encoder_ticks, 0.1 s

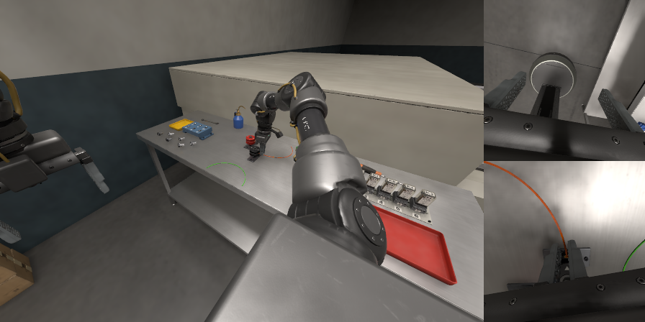R joints -54 120 13 60 -56 36 79, 439 -733 904, 0 0 -100, -19 98 0, 12. L joints 144 -7 -116 87 -57 55 -172, 456 -32 1164, 0 0 -100, 0 -100 0, 110. Torso joints 686. Camera 101 -71 1396, 47 -65 -60, -81 -58 0
1431,3414,2191,2735,1408,2460,2944,12,3685,1969,724,3040,1394,2672,88,110,686

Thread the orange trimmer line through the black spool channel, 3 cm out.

1429,3414,2191,2735,1409,2460,2945,18,3685,1969,724,3040,1394,2672,88,110,686
